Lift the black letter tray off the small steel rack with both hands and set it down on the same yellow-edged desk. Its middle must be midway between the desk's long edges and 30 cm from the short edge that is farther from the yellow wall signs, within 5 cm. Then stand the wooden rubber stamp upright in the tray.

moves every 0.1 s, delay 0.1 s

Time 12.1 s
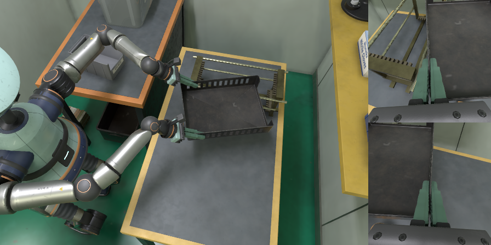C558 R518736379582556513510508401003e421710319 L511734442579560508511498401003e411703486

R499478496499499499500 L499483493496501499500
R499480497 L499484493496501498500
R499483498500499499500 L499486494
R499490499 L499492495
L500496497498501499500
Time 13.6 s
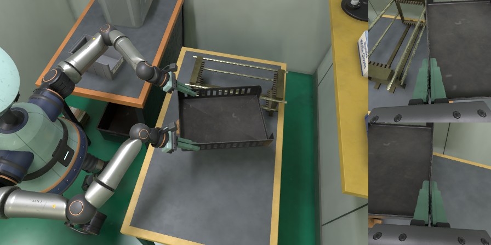C558 R511727360583556504502504400003e421707299 L509728423580560500504494400003e418698481

R471510456502512499500 L501511451499514500500e516499486
R474518458501511499500 L500519453499513500500e517499483
R477527462501509499500 L499529457499510500500
R484537470501505499500 L498539466499507500500
R490543479 L497545476
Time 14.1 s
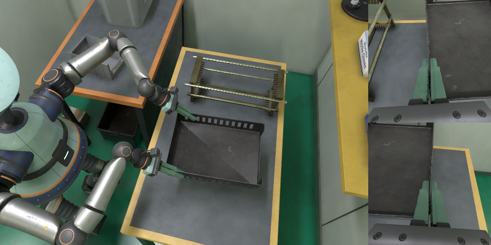C558 R497737336582556485479504402003e416713281 L509737398578559481481494402003e428699472

R494545488502500499500 L497546487
R497543495 L499543493e506516494
R498538498 L499539497
R498533499e495514498 L499533498
R499526500 L500527499
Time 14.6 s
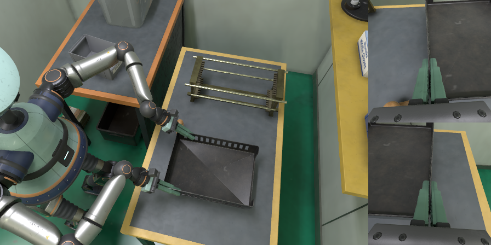C558 R494760328581556483477504403003e412726276 L508761390577560479478494403003e433708466

R499520500 L500521499
R499515501 L500516499
R499509501 L500510499
R499503501 L500505500
L500504500499500500500
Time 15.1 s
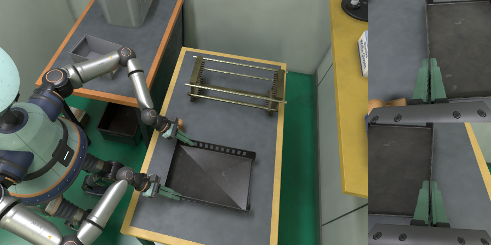C558 R494771327581556483477504403003e410730276 L508771389577560479478494403003e434713464

hold
R500500502
L500500500500500500500
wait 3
L500500500500500500500
hold
hold
R500499501
R500499501501498498527 L500500500500500500527
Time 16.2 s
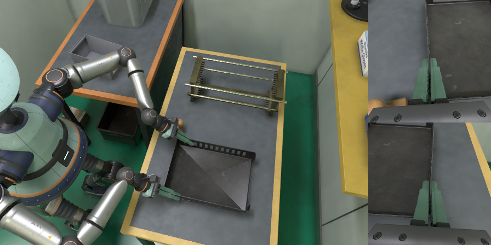C558 R494771328581556483477504403003e410730276 L508771389577560479478495403003e435713464

hold
R500500499
hold
hold
hold
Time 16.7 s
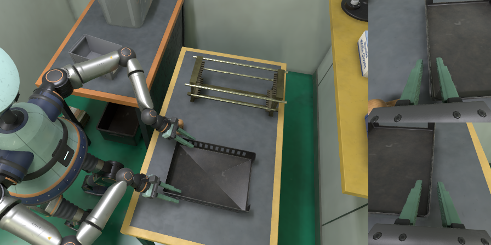C558 R494771328582555485478505403030e410730276 L508771389577560479478495403030e435713464

hold
R500497500 L500498500499500500500
R499491500 L499494500498500500500
R497483500 L497485501
R494476499500501500508e502485495 L495477503499500499513
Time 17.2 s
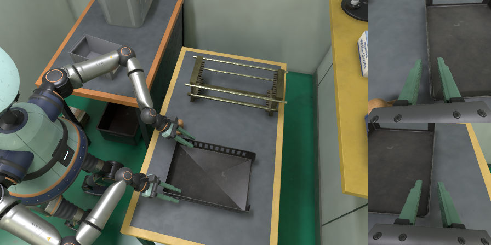C558 R494768328582555485479506402030e410730275 L507770389577560478478493403030e434713465

R489469494 L491472510501498500500
R482466487500500500525 L485473521503495502524
R476469478 L482479529504494503500
R471475470499500500526 L482490534504494503509
R470481468 L483498534503494503500
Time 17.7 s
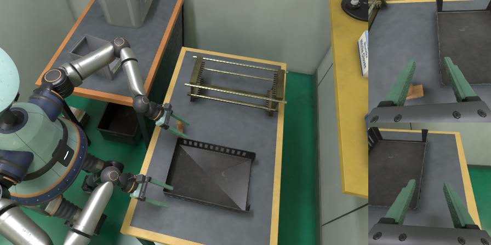C558 R484752321582555485478506403060e407722267 L500757399577562486484497401060e429707472

R472484469500500500515 L485500530503495502500e482496517
R476487473 L489500524502496502500
R480490477 L492501518502497502500
R484493482 L495501511501498501500
R488494486499500500500 L498500504
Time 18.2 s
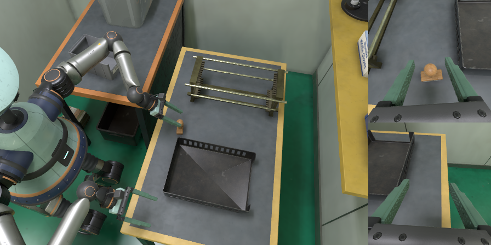C558 R471745306582555485478506403080e393717251 L493757413575566494492500400060e420706480

R492496492
hold
hold
L500501500
L501507499
L503514498
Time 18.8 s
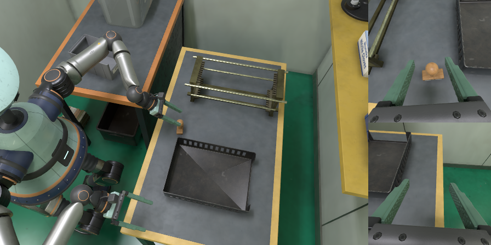C558 R468744303582555485478505403080e388716248 L493757413575565494493500400060e419706481

L505519498500501500500
L506521498
L507520499
L507516499
L506512499
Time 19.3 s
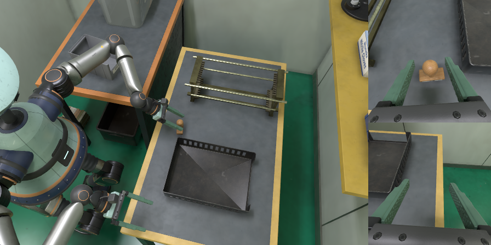C558 R468744303582555485478505403080e388716248 L496766413575565494492500400060e422709479

L504509500
hold
hold
L500500500
L500500500500500500493
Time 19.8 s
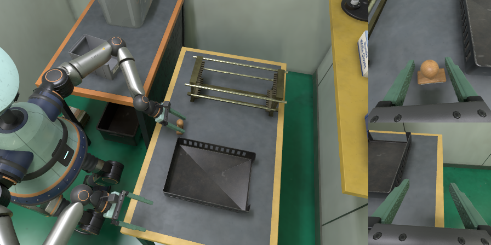C558 R468744303582555485478505403080e388716248 L498770412575565494492500400060e423711478

hold
hold
L500500500500500500493
hold
L500500500500500500493
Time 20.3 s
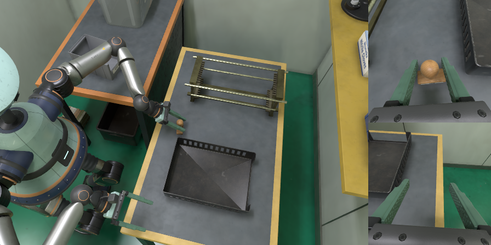C558 R468744303582555485478505403080e388716248 L498770412575565494492500400046e423711478

hold
L500500500500500500493
hold
L500500500500500500493
hold
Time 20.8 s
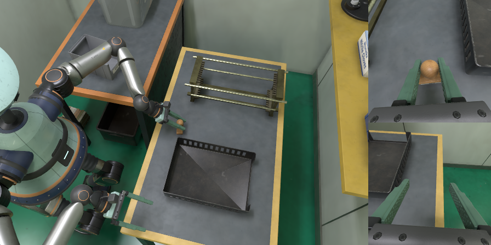C558 R468744303582555485478505403080e388716248 L498770412575565494492500400032e423711478

hold
hold
L500500500500500500493
L500500500500500500504
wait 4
L499491500
L498480500e498490503
Re500496499 L497469500e496486504
L496462500
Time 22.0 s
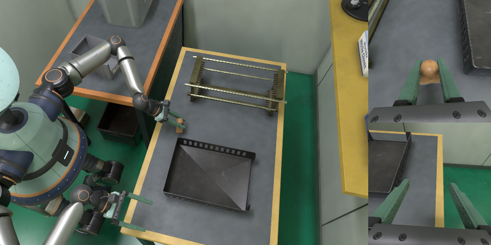C558 R468744303582555485478505403080e388716248 L497766412575565494492500400030e422709478

L498456495
L502456488
L511469473500503500500
L521485461500507500500e526490472
L526496454500508500500e528490467
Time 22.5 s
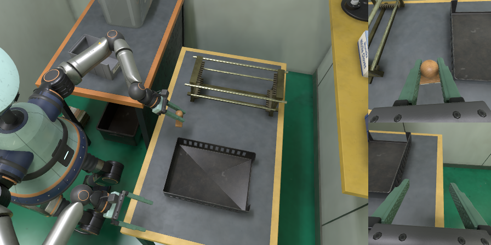C558 R468744303582555485478505403080e388715248 L497747409575565493491500400030e424702476

R500500499 L526500452500509500500e527494464
L526501452500509500500
R500500500 L526501453500509500500
L526502452499509500500
L526503452499509499500
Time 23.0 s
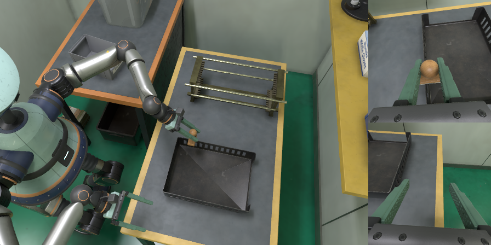C558 R468744303582555485478505403080e388715248 L513745381572566481474501403030e439699457

L525508455500509499500
L522515459500509500500
L517526468
L512534479499503499500e505517477
L507535488e504515484
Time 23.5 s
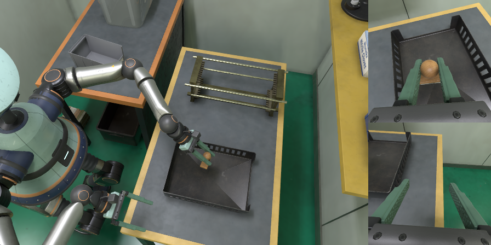C558 R468744303582555485478505403080e388715248 L525751358569567471461500408030e446704436

L504533494
L502527496
L502522497
L501516497
L501511499
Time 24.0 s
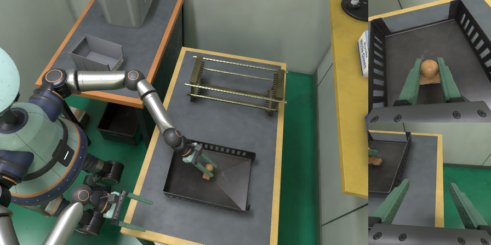C558 R468744303582555485478505403080e388715248 L528767354569566469459500409030e447712430

hold
L500504500
hold
hold
L500500500500500500500
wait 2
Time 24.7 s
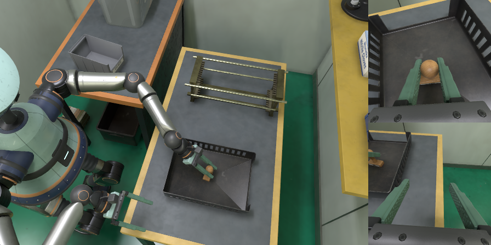C558 R468744303582555485478505403080e388715248 L528769354569565469459500409030e447714429

hold
L500501500500500500540
L500501500500500500540
L500500500500500500540
L500499500500500500536
hold
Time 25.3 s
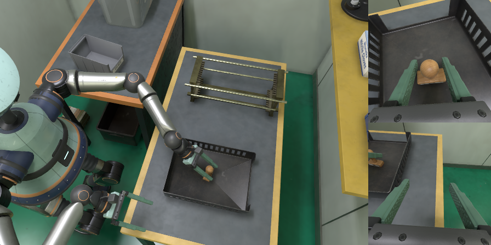C558 R468744303582555485478505403080e388715248 L528770354569565469459500409048e447714429

hold
hold
hold
hold
L497498502
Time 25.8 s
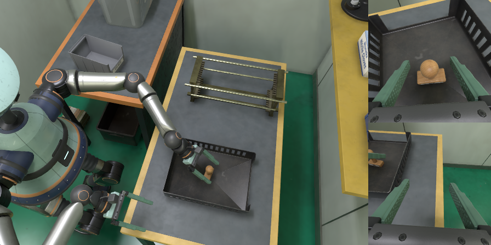C558 R468744303582555485478505403080e388715248 L528769354569565469459500409080e447714429

L493493503
L489486505
L486480507501500501500
L483474510
L480469512
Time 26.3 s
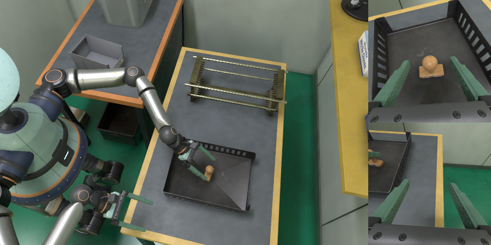C558 R468744303582555485478505403080e388715248 L524764356569566469459500409080e447710434

L478466514
L478465514e493480523
L481468514500500500500e492479521
L483473512
L486477510
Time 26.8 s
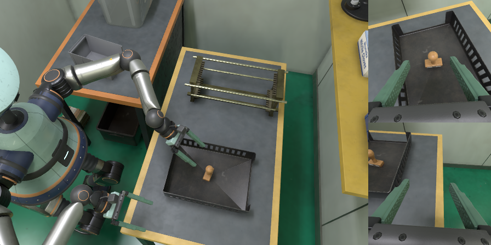C558 R468744303582555485478505403080e388715248 L512745364569566470459501409080e443700447

L489481508
L491485507
L494490505
L498495502
hold
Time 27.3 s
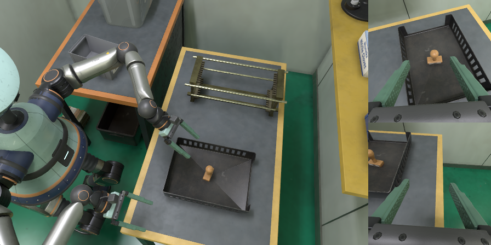C558 R468744303582555485478505403080e388715248 L507737367569566470459500409080e440696452

hold
hold
hold
hold
hold
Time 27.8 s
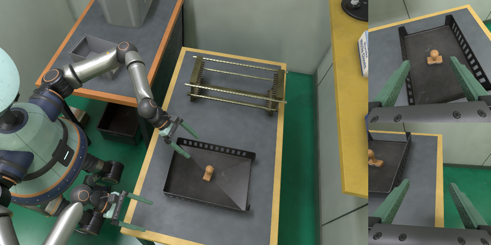C558 R468744303582555485478505403080e388715248 L507736367569566470459500409080e440696452

hold
hold
hold
hold
hold
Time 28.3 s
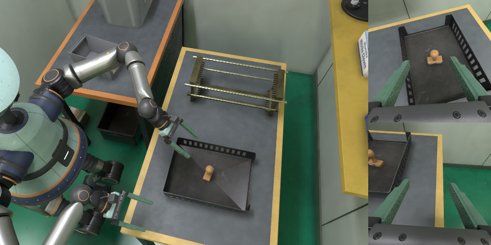C558 R468744303582555485478505403080e388715248 L507736367569566470459500409080e440696452

done
